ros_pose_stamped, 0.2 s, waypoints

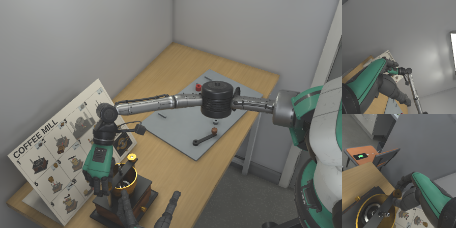R 642 -116 191, 1 1 -100, 20 98 1, 26, tips 15 26 125, 23 67 125, 6 67 125, -10 40 66, -22 39 59. L 499 57 396, -4 -98 17, -99 6 12, 96, tips 15 12 123, 21 -106 124, 4 -106 125, -13 -107 122, -28 -104 102. Base. Camera 448 534 1096, 1 -73 -69, -100 -1 0
right_pose: {position: {x: 0.6418, y: -0.1159, z: 0.1914}, orientation: {x: 0.099, y: 0.995, z: 0.003, w: 0.002}}
right_gripper: {position: 0.0262}
right_thumb: {thumb_x: 0.0152, thumb_y: 0.0259, thumb_z: 0.1245}
right_index: {index_x: 0.0233, index_y: 0.0669, index_z: 0.1252}
right_middle: {middle_x: 0.0062, middle_y: 0.0672, middle_z: 0.1247}
right_ring: {ring_x: -0.0098, ring_y: 0.0402, ring_z: 0.0659}
right_little: {little_x: -0.0215, little_y: 0.0388, little_z: 0.0590}
left_pose: {position: {x: 0.4989, y: 0.0567, z: 0.3958}, orientation: {x: 0.471, y: -0.437, z: 0.496, w: 0.584}}
left_gripper: {position: 0.0960}
left_thumb: {thumb_x: 0.0151, thumb_y: 0.0120, thumb_z: 0.1231}
left_index: {index_x: 0.0211, index_y: -0.1056, index_z: 0.1242}
left_middle: {middle_x: 0.0040, middle_y: -0.1062, middle_z: 0.1253}
left_ring: {ring_x: -0.0126, ring_y: -0.1069, ring_z: 0.1215}
left_little: {little_x: -0.0281, little_y: -0.1044, little_z: 0.1022}
base: {forward: 0.0000, left: 0.0000, turn_left: 0.000}

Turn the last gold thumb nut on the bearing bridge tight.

right_pose: {position: {x: 0.6421, y: -0.1161, z: 0.1919}, orientation: {x: 0.237, y: 0.972, z: -0.002, w: 0.003}}
right_gripper: {position: 0.0059}
right_thumb: {thumb_x: 0.0172, thumb_y: 0.0459, thumb_z: 0.1185}
right_index: {index_x: 0.0223, index_y: 0.0589, index_z: 0.1232}
right_middle: {middle_x: 0.0062, middle_y: 0.0592, middle_z: 0.1217}
right_ring: {ring_x: -0.0098, ring_y: 0.0401, ring_z: 0.0631}
right_little: {little_x: -0.0205, little_y: 0.0398, little_z: 0.0560}
left_pose: {position: {x: 0.4988, y: 0.0564, z: 0.3959}, orientation: {x: 0.471, y: -0.438, z: 0.496, w: 0.584}}
